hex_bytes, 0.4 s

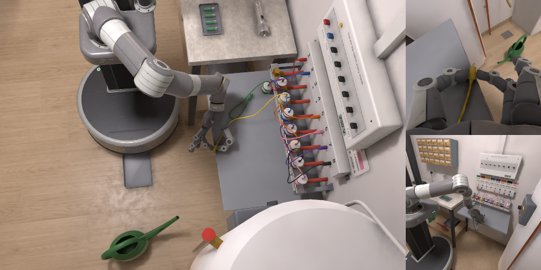R 149 1594 463, 0 60 -80, -90 35 26, 13, tips 0 -22 158, 30 93 177, 0 15 161, -30 93 177. Base. Camera 1597, 6 95 31, 100 -6 0

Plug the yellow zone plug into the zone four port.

800800800800800800E8D8007FF811800800800800800800800800800800800800
